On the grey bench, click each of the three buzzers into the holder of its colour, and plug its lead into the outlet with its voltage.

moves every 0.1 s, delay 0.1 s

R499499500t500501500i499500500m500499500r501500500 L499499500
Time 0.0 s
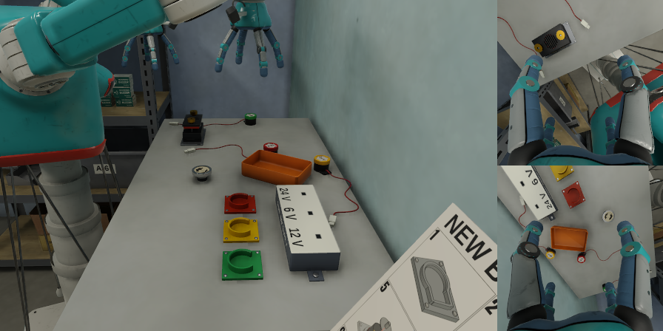C526 R499538452499600500464500593126t500427623i572500623m500572623r428500623e477496385 L429546516500600500536501407126t500573623i573500623m500427623r427500623e393459569

R505504502500497499500t500509500i491500500m500491500r509500500
R513512505500492498500t500512500i488500500m500488500r512500500
R521520508500487497500t500511499i489500499m500489499r511500499
R528526511500484496500t500508499i490500499m500490499r510500499
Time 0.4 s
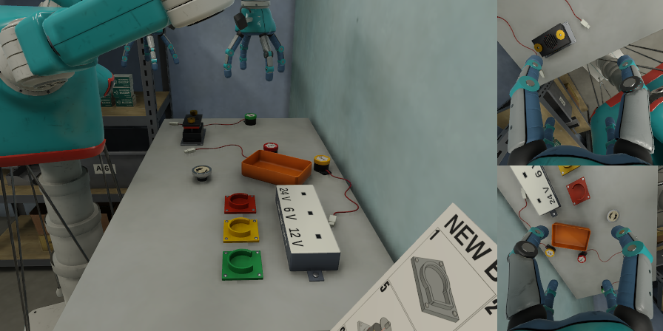C526 R503542454501600500457501590111t500438623i562500624m500562624r438500624e478498386 L429547516500600500536501407126t500573623i573500623m500427623r427500623e393459569

R532531513500481496500t500506500i489500500m500489500r511500500
R533532513500480495500t500505500i488500500m500488500r512500500
R534532513499480495500t500505500i488500500m500488500r512500500
R534532514499480495500t500506500i489500500m500489500r511500500
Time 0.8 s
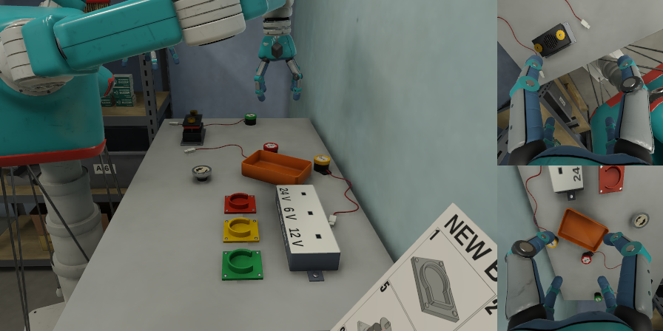C526 R518556459507600501433504574090t500446623i549500623m500549623r451500623e482505393 L429547516500600500536501407126t500573623i573500623m500427623r427500623e393459569

R534533514499480495500t500508500i495500500m500495500r505500500
R534533513498480494500t500509500i496500500m500496500r504500500
R534532513498480494500t500509500
R533531514498480495500t500504500i488500498m500488498r512500498
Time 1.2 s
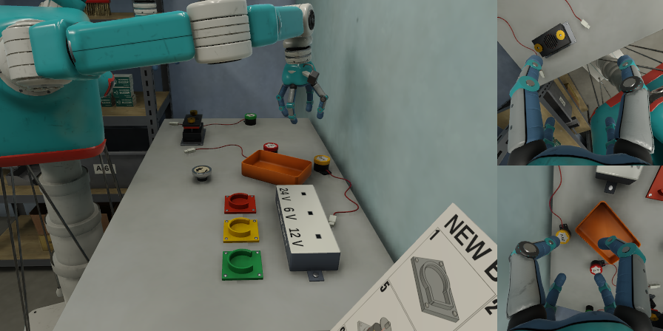C526 R532569465513599501416510554075t500454623i542500623m500542623r458500623e486514403 L429547516500600500536501407126t500573623i573500623m500427623r427500623e393459569

R531531513497482495500t500503500i499500500m500499500r501500500
R528530511497485495500t500507499i492500499m500492499r508500499
R521526508498489496500t500501500i505500501m500505501r495500501
R511520505
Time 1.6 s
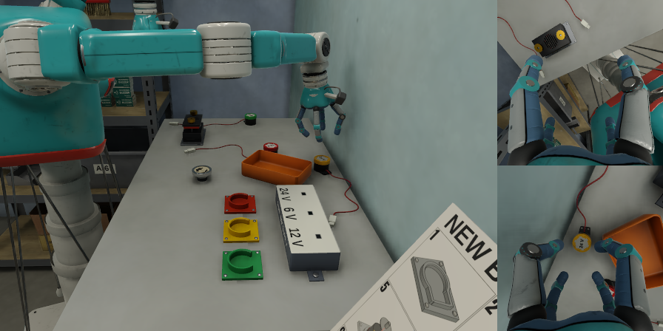C526 R547585470520598501405519527060t500462623i535500623m500535623r465500623e487524416 L429547516500600500536501407126t500573623i573500623m500427623r427500623e393459569

R504511502500498499500
R501504500
Ri501500500m500501500r499500500
hold
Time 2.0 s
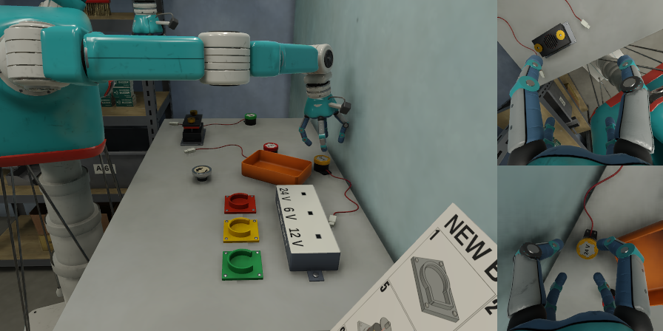C526 R549590471521598502405520524068t500460623i540500623m500540623r460500623e486528421 L429547516500600500536501407126t500573623i573500623m500427623r427500623e393459569

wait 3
R499497500
R498496500
hold
hold
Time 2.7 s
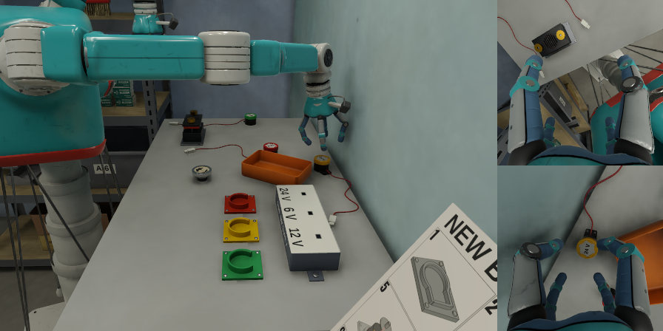C526 R549589471521598502405520524068t500459623i540500623m500540623r460500623e486527420 L429547516500600500536501407126t500573623i573500623m500427623r427500623e393459569

hold
R499507499t500505500i495500500m500495500r505500500
R498516497
R497522497t500505500i495500500m500495500r505500500
R498522498t500505500i495500500m500495500r505500500
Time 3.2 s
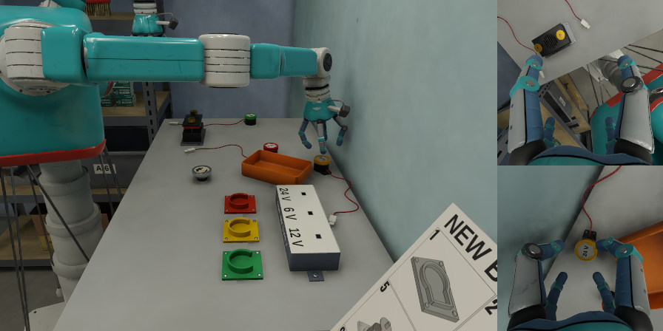C526 R549593471521598502405520524061t500463623i537500623m500537623r463500623e486529420 L429547516500600500536500407126t500573623i573500623m500427623r427500623e393459569

R498519499t500505500i495500500m500495500r505500500
R499513499t500505500i494500500m500494500r506500500
R499506499t500505500i495500500m500495500r505500500
Rt500505500i494500500m500494500r506500500
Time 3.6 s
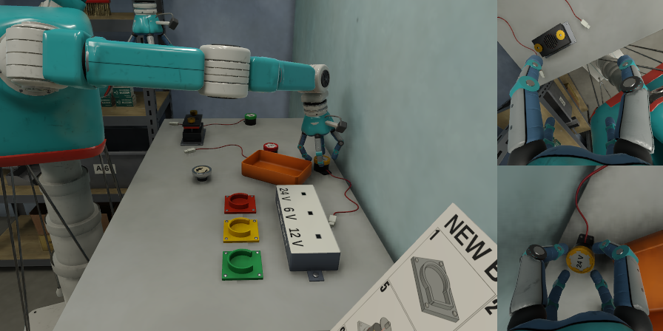C526 R548602470521598502405520524050t500469623i532500623m500532623r468500623e486534420 L429547516500600500536501407126t500573623i573500623m500427623r427500623e393459569

Rt500505500i494500500m500494500r506500500
R500498500t500503500i494500500m500494500r506500500
Rt500505499i493500498m500493498r507500498
Rt500514494i480500491m500479491r520500491
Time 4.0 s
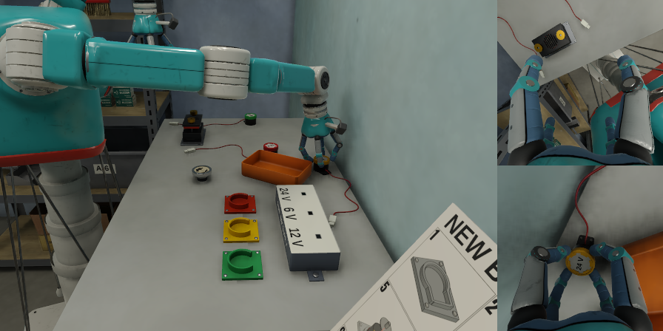C526 R548602470521598502405520524042t500473624i527500624m500528624r473500624e486534420 L429546516500600500536500407126t500573623i573500623m500427623r427500623e393459569

Rt500523489i469500482m500468482r532500482
Rt500525487i466500479m500465479r534500479
Ri467500480
hold
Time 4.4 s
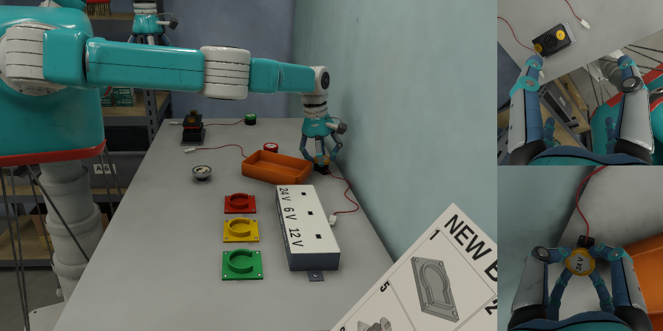C526 R548602470521598502405520524038t500475623i525500623m500526623r474500623e486534420 L429547516500600500536501407126t500573623i573500623m500427623r427500623e393459569

R499497499t500523488
R498486497
R496473495
R495459491500501500500
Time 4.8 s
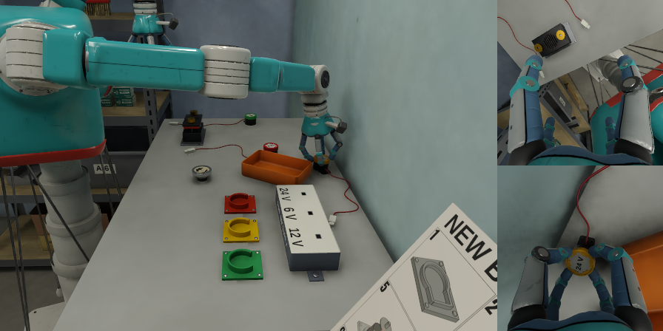C526 R548600470521598502405520524037t500476622i525500623m500526623r474500623e486533419 L429547516500600500536501407126t500573623i573500623m500427623r427500623e393459569

R493453486500502500500t500519490m500467481
R492450480500502499500
R492453475500503499500
R492455472500505498500
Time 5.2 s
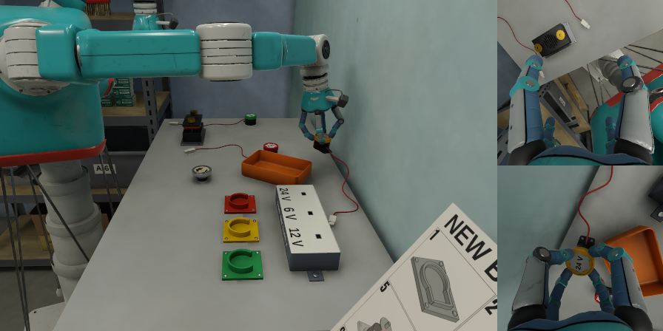C526 R546582464522598501406521526033t500479621i525500623m500525622r474500623e487522409 L429547516500600500536500407126t500573623i573500623m500427623r427500623e393459569

R491458472500506498500
R491458471501505498500
R492459471501505499500
R492460472500505499500e489477477
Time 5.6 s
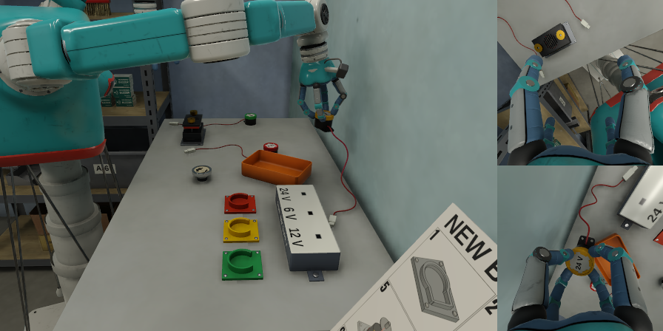C526 R542563452525597500409523533033t500479621i525500623m500525622r474500623e484512395 L429547516500600500536500407126t500573623i573500623m500427623r427500623e393459569

R492461472500505498500e488479477
R492461473500505498500
R492462473500505499500
R492462474500505498500
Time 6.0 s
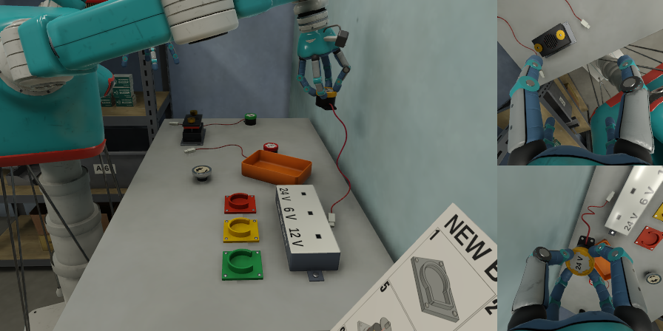C526 R540548441527596499412525539033t500479621i525500623m500525622r474500623e479503385 L429547516500600500536500407126t500573623i573500623m500427623r427500623e393459569

R492463474500505498500
R492464473500504499500
R491466472501504499500
R490469471501505498500
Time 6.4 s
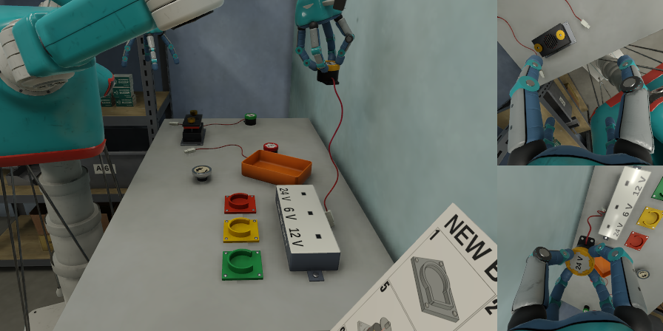C526 R536532430530596497415528546033t500479621i525500623m500525622r474500623e474497377 L429547516500600500536500407126t500573623i573500623m500427623r427500623e393459569

R489472471500506498500
R487474470500506499500
R486478469501506499500
R485481468501506499500
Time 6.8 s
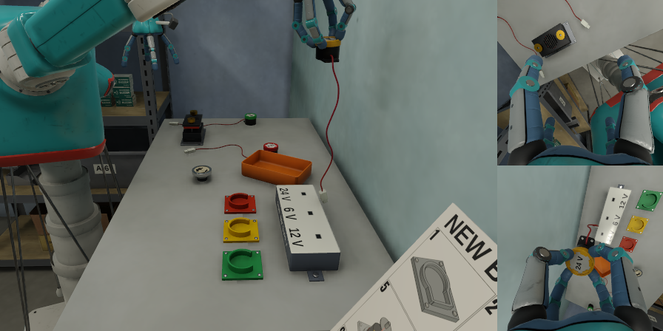C526 R532519417532595495420529552033t500479621i525500623m500525622r474500623e468494370 L429546516500600500536501407126t500573623i573500623m500427623r427500623e393459569

R484484467501506499500
R483487468501506500500
R483490469500506500500
R483493469500506500500
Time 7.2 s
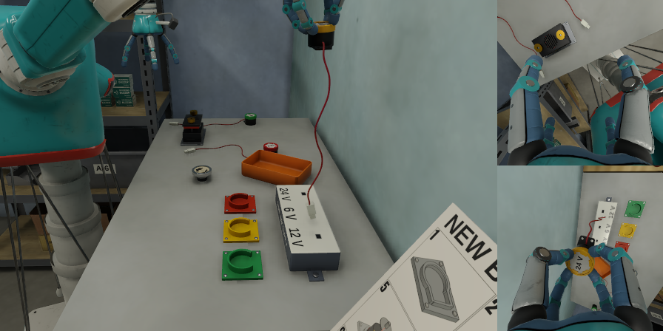C526 R525511401532594494426529561033t500479621i525500623m500525622r474500623e460493361 L429547516500600500536501407126t500573623i573500623m500427623r427500623e393459569

R483495470501506500500
R483498470501506500500
R483500471501506500500
R483501472500506500500
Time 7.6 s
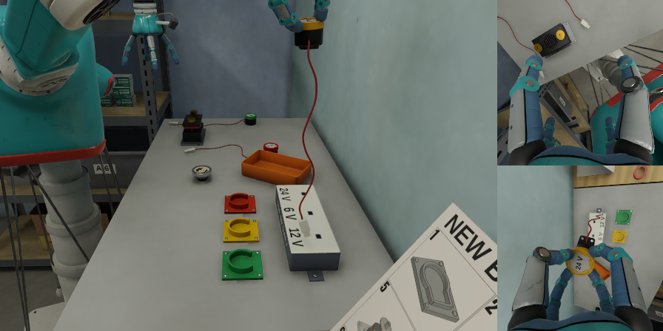C526 R518510388532594492432529568033t500479621i525500623m500525622r474500623e452495352 L429546516500600500536500407126t500573623i573500623m500427623r427500623e393459569

R483502472500506500500
R483503473501505500500
R483503474501505500500
R484503475500505500500
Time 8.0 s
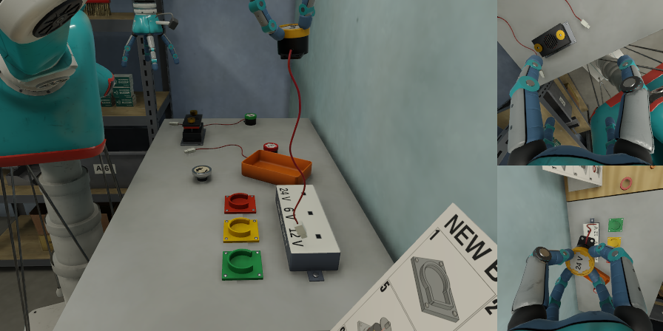C526 R510511376531594490438528574033t500479621i525500623m500525622r474500623e442497345 L429546516500600500536500407126t500573623i573500623m500427623r427500623e393459569

R484505476500504500500
R484508478501502501500
R484512480
R485517486500498501500
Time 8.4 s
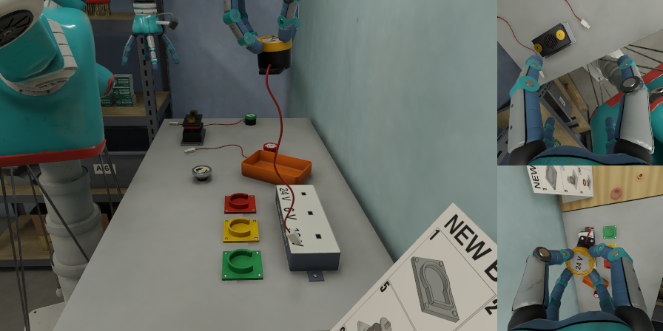C526 R503514365530595489443527577033t500479621i525500623m500525622r474500623e433500340 L429546516500600500536500407126t500573623i573500623m500427623r427500623e393459569

R487522495499495502500e482510492
R491526505499492503500
R496527513499489502500
R499527519499487502500
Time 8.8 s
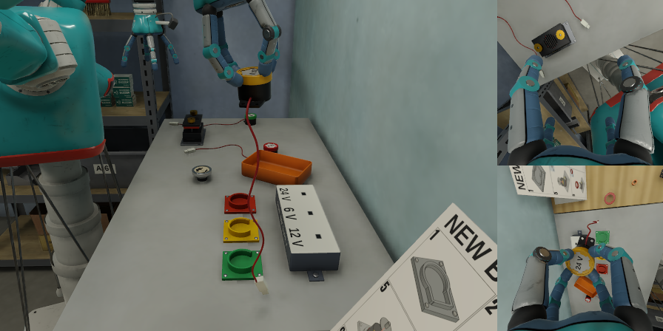C526 R498524363529595491437526573033t500479621i525500623m500525622r474500623e425503337 L429546516500600500536501407126t500573623i573500623m500427623r427500623e393459569

R501526523499486502500
R503527526499485502500
R503528528498484502500
R503530529498482502500
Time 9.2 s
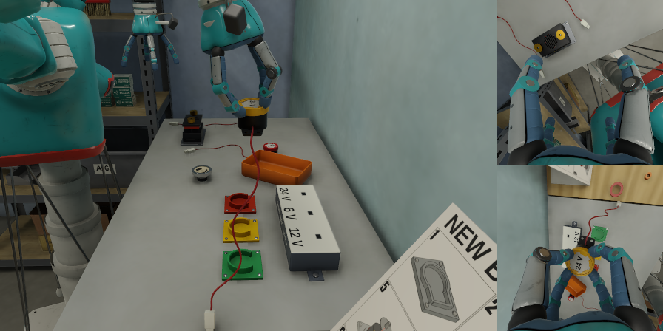C526 R498536372527596495422525557033t500479621i525500623m500525622r474500623e425503337 L429546516500600500536501407126t500573623i573500623m500427623r427500623e393459569

R502532529499479503500
R502535529499475503500
R501537529498470503500
R499539526498465503500
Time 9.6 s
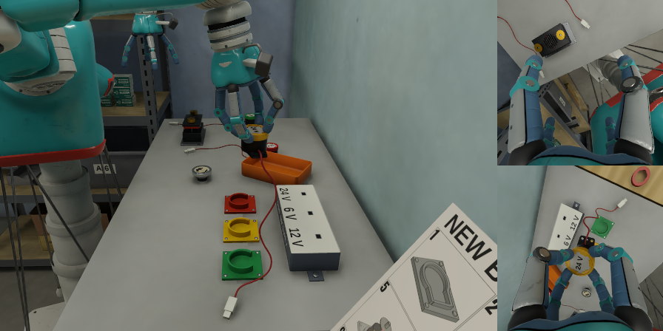C526 R499551385524597501407522529033t500479621i525500623m500525622r474500623e431502339 L429546516500600500536501407126t500573623i573500623m500427623r427500623e393459569

R497539522499462503500
R495535516499461502500
R494532512500460502500
R494533509501459501500
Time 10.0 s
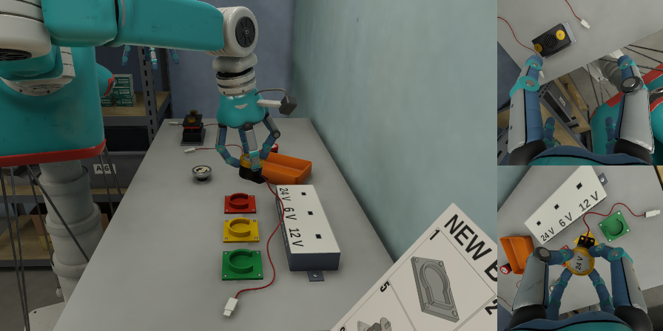C526 R498568395516598509405518474033t500479621i525500623m500525622r474500623e438503341 L429546516500600500536501407126t500573623i573500623m500427623r427500623e393459569

R494534507502461500500
R494537506502466499500
R496539505502473499500
R498532503501485499500
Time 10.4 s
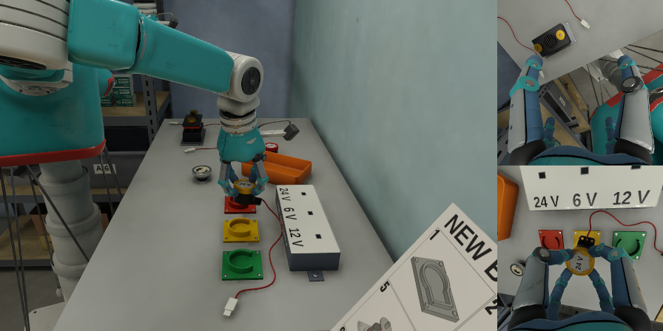C526 R495585399507598519434519427033t500479621i525500623m500525622r474500623e443505343 L429546516500600500536500407126t500573623i573500623m500427623r427500623e393459569

R499522501e510503505
R499511500
hold
R499499499
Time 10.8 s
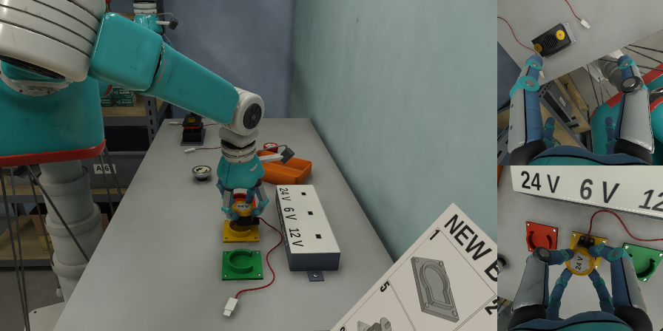C526 R495595400505598520445520419033t500479621i525500623m500525622r474500623e448507345 L429547516500600500536501407126t500573623i573500623m500427623r427500623e393459569

hold
hold
R498501499503499500500
R497503497505499499500
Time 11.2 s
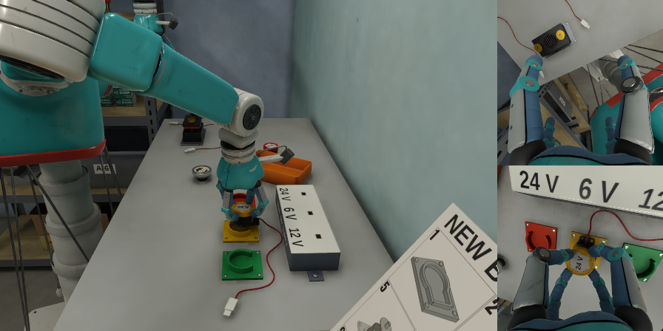C526 R495596400505598520445520419033t500479621i525500623m500525622r474500623e448507345 L429546516500600500536500407126t500573623i573500623m500427623r427500623e393459569

R497505496504499499500
R498505498
R500505500501500499500
R500505500
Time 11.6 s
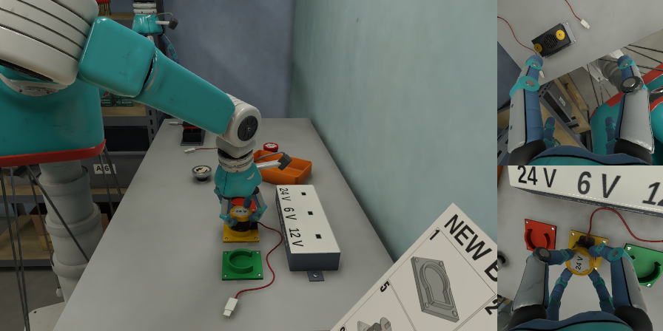C526 R494598399506596526446525420033t500479621i525500623m500525622r474500623e446507344 L429546516500600500536501407126t500573623i573500623m500427623r427500623e393459569

R499503500
hold
hold
R499505500
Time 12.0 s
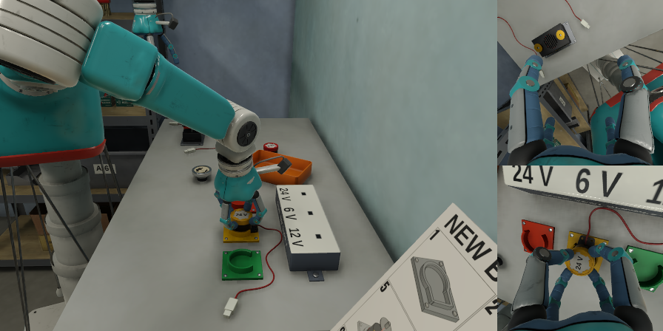C526 R494600399506596526446525420033t500479621i525500623m500525622r474500623e447508344 L429546516500600500536501407126t500573623i573500623m500427623r427500623e393459569

R499511500
R499513499
R500516499
R500516499
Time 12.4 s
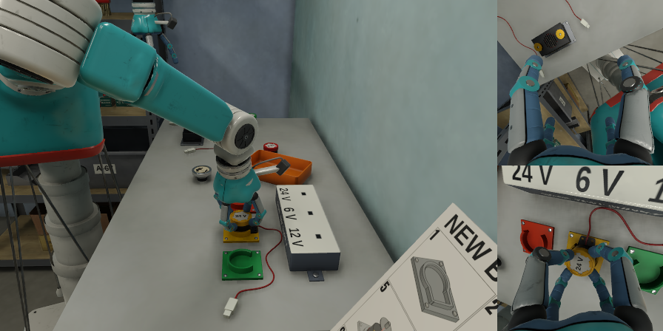C526 R494601399508596527447527420033t500479620i525500622m500526622r474500623e447508344 L428546516500600500536500407126t500573623i573500623m500427623r427500623e393459569

R500516499499500503500 L503499499
hold
hold
R500510499
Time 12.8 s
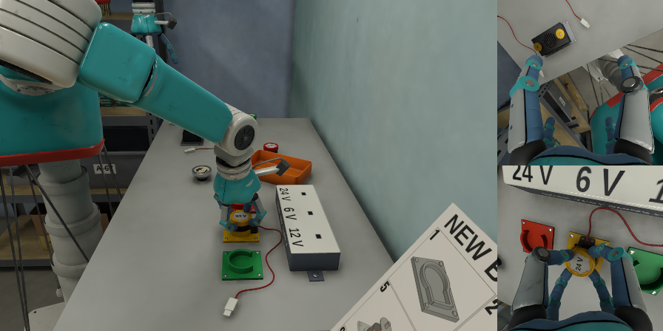C526 R494601399508596527447527420034t500479620i525500622m500526622r474500623e447508344 L428546516500600500536500407126t500573623i573500623m500427623r427500623e393459569

R500504499
R500500499
R500496500
R500496500
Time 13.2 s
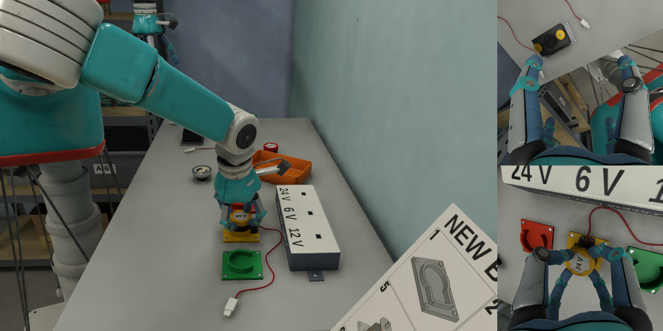C526 R494600399506596527446526420033t500479620i525500622m500525622r474500623e447508344 L429547516500600500536501407126t500573623i573500623m500427623r427500623e393459569

hold
hold
R500496500t500514493i474500487m500474487r527500486
R500495500t500505498i490500497m500490497r510500497
Rt500499500i501500500m500501500r499500500
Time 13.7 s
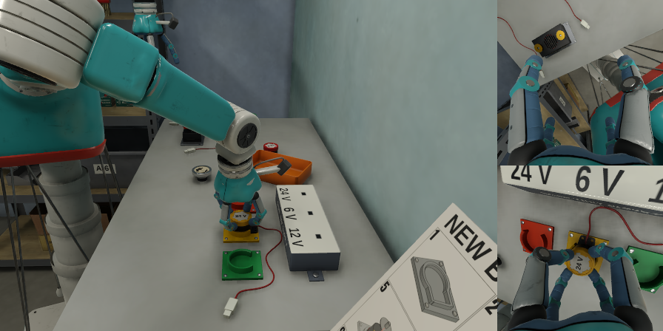C526 R494600399506596526446525420033t500479620i525500623m500526622r474500623e447508344 L429546516500600500536501407126t500573623i573500623m500427623r427500623e393459569

Rt500498500i502500500m500502500r498500500
Rt500496500i502500499m500503500r497500499
Rt500495500i503500499m500503500r497500499
Rt500486502i512500500m500512501r488500500
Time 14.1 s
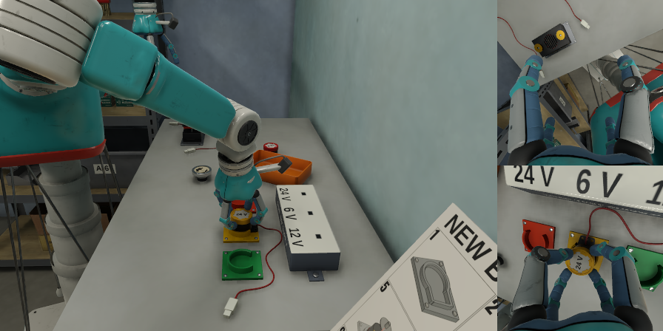C526 R494599399506596526446525420038t500477621i528500623m500528623r471500623e447508344 L429546516500600500536501407126t500573623i573500623m500427623r427500623e393459569

Rt500483502i515500500m500514500r486500500
R499500499t500486502
Rt500492501i507500500
Rm500503500
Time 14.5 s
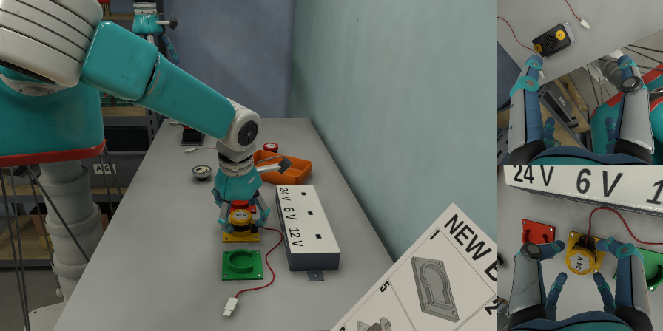C526 R494599399506596526446525420067t500460623i540500623m500541623r459500623e447508344 L429546516500600500536501407126t500573623i573500623m500427623r427500623e393459569

hold
Rt500499500
hold
R500493500
R500481501
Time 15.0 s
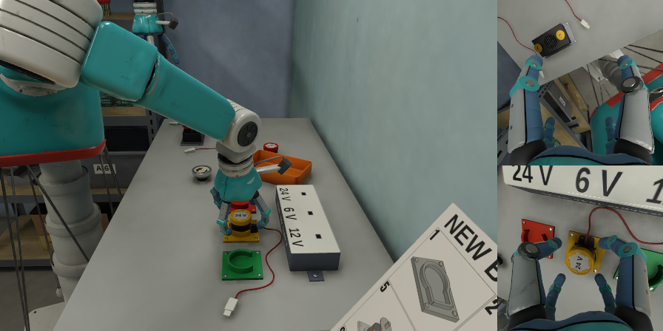C526 R494599399506596526446525420073t500457623i543500623m500543623r457500623e447508344 L429546516500600500536501407126t500573623i573500623m500427623r427500623e393459569

R501470507500497499500
R502464517499492498500
R505469529497483496500
R509481542495472494500
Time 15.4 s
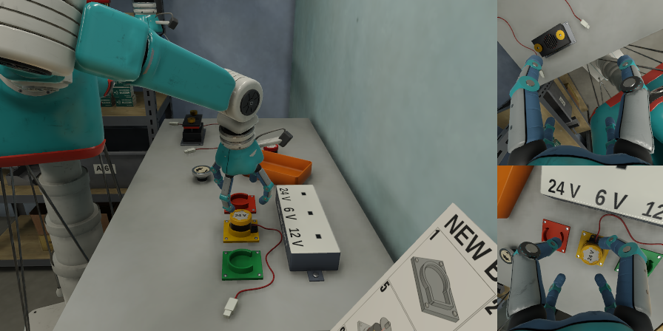C526 R495589402506596526451526417074t500457623i543500623m500543623r457500623e444506343 L429546516500600501536501407126t500573623i573500623m500427623r427500623e393459569

R511492549494465493500e541499528
R511497550494463492500
R511498549494462492500
R510498549494462494500
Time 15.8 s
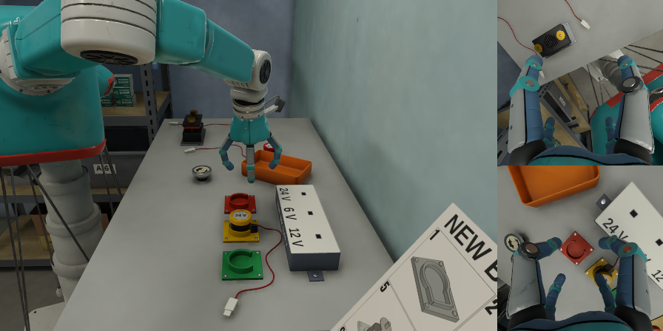C526 R500584425504598520506519402074t500457623i543500623m500543623r457500623e460506355 L429546516500600500536501407126t500573623i573500623m500427623r427500623e393459569

R510498549494462494500
R510499550495461495500e531503547
R510498550495461496500e527502550
R510498549495462496500e523504551
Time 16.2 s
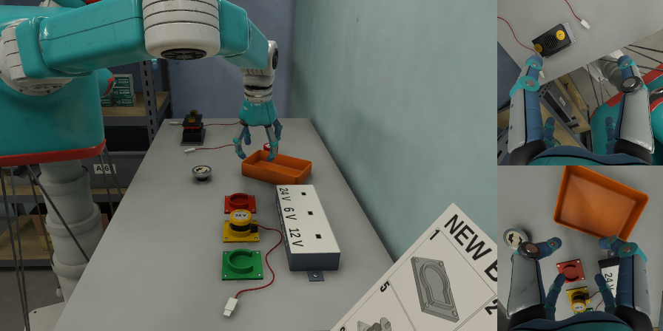C526 R505584447502599513561509421074t500457623i543500623m500543623r457500623e476507374 L429546516500600501536501407126t500573623i573500623m500427623r427500623e393459569

R510498549495461496500
R510498549495461497500
R510499549496461498500
R511499550496460499500
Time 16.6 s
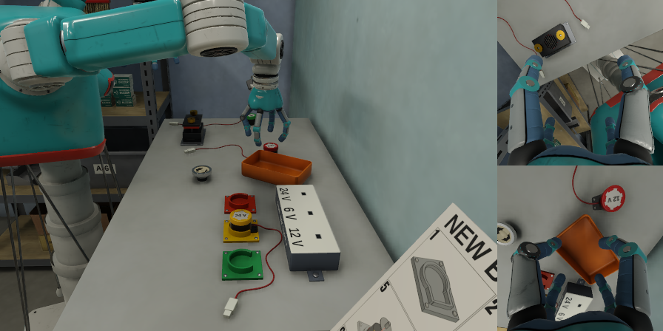C526 R510584468501600506595501469074t500457623i543500623m500543623r457500623e484510397 L429546516500600501536501407126t500573623i573500623m500427623r427500623e393459569

R510500548496462499500
R509503545496466499500
R507506536498475500500
R504511522499487500500
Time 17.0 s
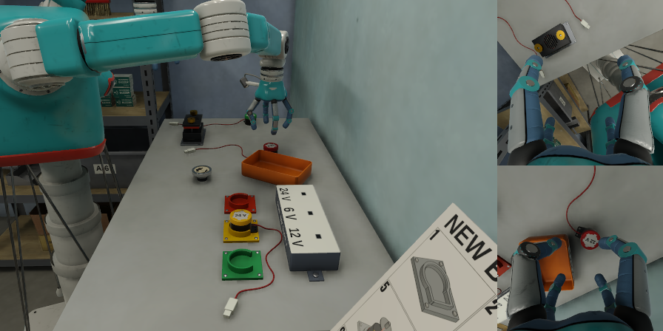C526 R514585489499600500598501522074t500457623i543500623m500543623r457500623e486516422 L429546516500600501536501407126t500573623i573500623m500427623r427500623e393459569

R502510510
hold
R500500500
hold
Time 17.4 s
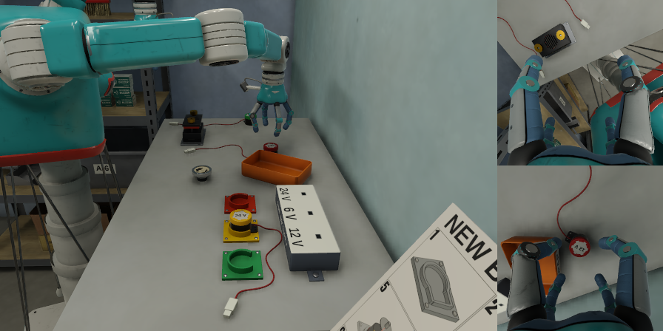C526 R515589493499600500596501528074t500457623i543500623m500543623r457500623e484520430 L429546516500600500536501407126t500573623i573500623m500427623r427500623e393459569

hold
hold
R500507499t500505500i495500500m500495500r505500500
R500517498
R500524498t500505500i495500500m500495500r505500500
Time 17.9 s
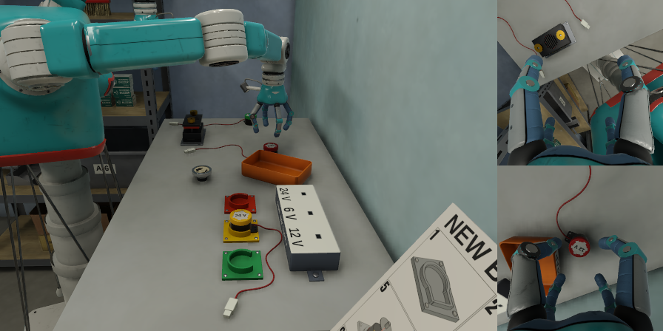C526 R515590493499600500596501528072t500457623i543500623m500543623r458500623e485521430 L429546516500600500536500407126t500573623i573500623m500427623r427500623e393459569

R501525499t500505500i495500500m500495500r505500500
R500520499t500505500i495500500m500495500r505500500
R499514500t500505500i495500500m500495500r505500500
R500507500t500505500i495500500m500495500r505500500
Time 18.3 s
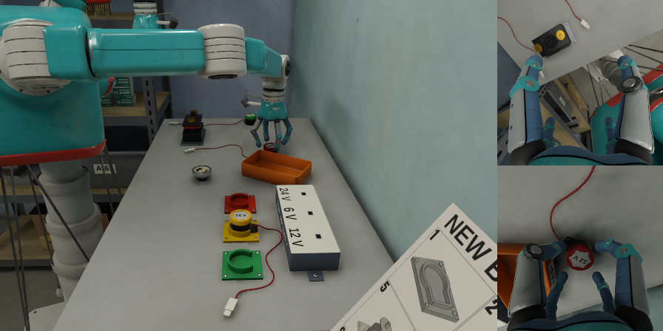C526 R516601492499600500596501528059t500464623i537500623m500536623r464500623e484527431 L429546516500600500536500407126t500573623i573500623m500427623r427500623e393459569

Rt500505500i495500500m500495500r505500500
Rt500505500i495500500m500495500r505500500
Rt500505500i495500500m500495500r505500500
Rt500505500i495500500m500495500r505500500
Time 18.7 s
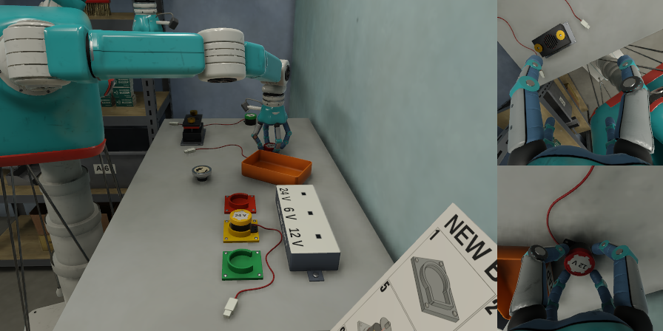C526 R516603493499600500596501528049t500470623i532500623m500532623r469500623e484528431 L429546516500600500536500407126t500573623i573500623m500427623r427500623e393459569

Rt500505500i495500500m500495500r505500500
Rt500501500i495500500m500499500r505500500
Rt500506498i493500498m500492498r507500498
Rt500515493i480500491m500479491r520500491
Rt500524488i469500482m500467482r532500482
